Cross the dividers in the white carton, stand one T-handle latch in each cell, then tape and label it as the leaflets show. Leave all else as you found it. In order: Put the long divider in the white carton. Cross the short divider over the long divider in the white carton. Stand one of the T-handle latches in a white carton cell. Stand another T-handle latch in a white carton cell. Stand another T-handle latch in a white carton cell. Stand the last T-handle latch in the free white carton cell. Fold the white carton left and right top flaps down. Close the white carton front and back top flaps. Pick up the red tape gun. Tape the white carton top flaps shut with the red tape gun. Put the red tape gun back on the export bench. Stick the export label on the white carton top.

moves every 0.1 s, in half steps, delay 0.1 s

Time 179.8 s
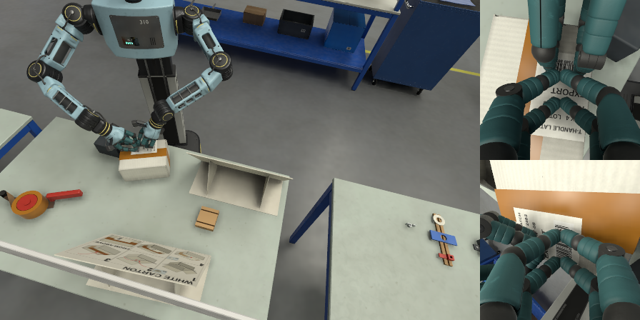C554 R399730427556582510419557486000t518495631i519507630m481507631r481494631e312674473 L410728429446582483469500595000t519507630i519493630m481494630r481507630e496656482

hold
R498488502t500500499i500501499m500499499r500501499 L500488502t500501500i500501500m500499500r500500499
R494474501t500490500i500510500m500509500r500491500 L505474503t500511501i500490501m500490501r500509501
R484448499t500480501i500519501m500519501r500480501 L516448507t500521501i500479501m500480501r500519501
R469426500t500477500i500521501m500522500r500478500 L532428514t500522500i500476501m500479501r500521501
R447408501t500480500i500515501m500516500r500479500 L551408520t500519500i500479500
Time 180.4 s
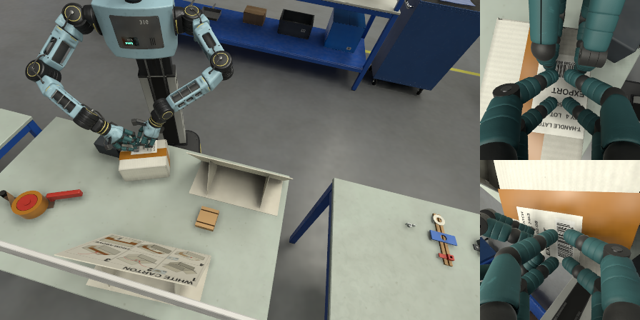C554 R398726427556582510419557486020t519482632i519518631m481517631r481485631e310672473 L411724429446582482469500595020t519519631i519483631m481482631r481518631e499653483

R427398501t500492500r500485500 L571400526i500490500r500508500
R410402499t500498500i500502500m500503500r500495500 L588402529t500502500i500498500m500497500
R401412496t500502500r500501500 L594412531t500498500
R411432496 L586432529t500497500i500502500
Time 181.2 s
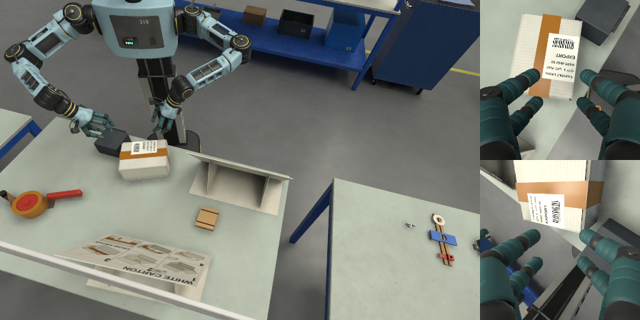C554 R376704426556582509419557486041t519471631i519529631m481529631r481471631e295661480 L432702436445582482469500595042t519529631i519470631m481471631r481529631e517644498

Li500501500
hold
hold
hold
hold
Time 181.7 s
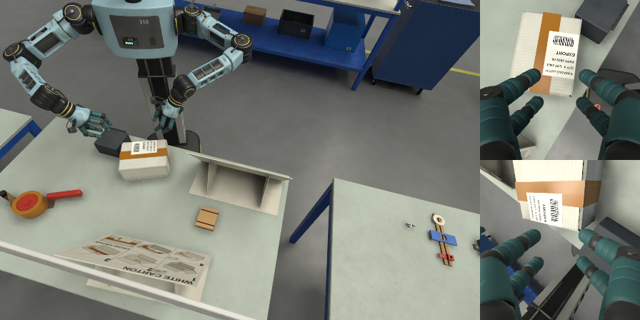C554 R375703426556582510419557486040t519472631i519528631m481528631r481472631e295661480 L433701436446582483470500595041t519528631i519471631m481472631r481528631e517644498

hold
L503498504
hold
hold
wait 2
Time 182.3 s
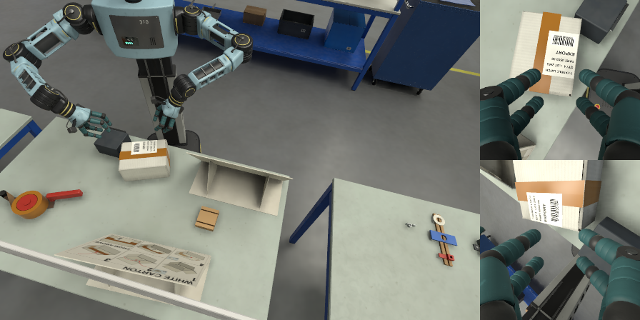C554 R375703426556582510419557486040t519472631i519528631m481528631r481472631e295661480 L433701436446582483470500595041t519528631i519471631m481472631r481528631e517643498

hold
hold
hold
hold
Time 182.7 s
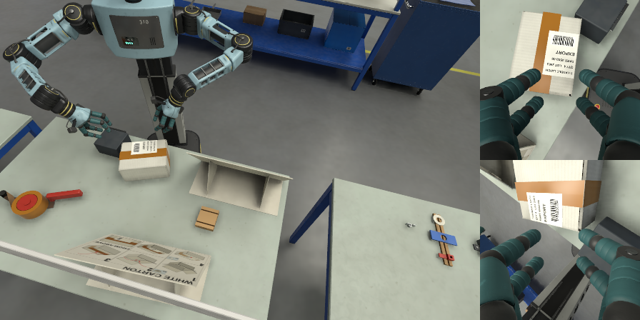C554 R375703426556582510419557486040t519472631i519528631m481528631r481472631e295661480 L433701436446582483470500595041t519528631i519471631m481472631r481528631e517643498

hold
hold
hold
hold
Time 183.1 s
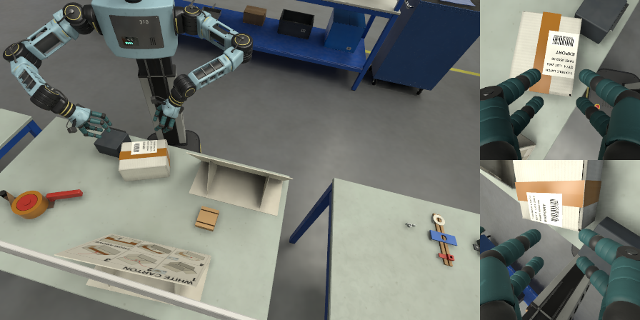C554 R375703426556582510419557486040t519472631i519528631m481528631r481472631e295661480 L433701436446582483470500595041t519528631i519471631m481472631r481528631e517643498

done
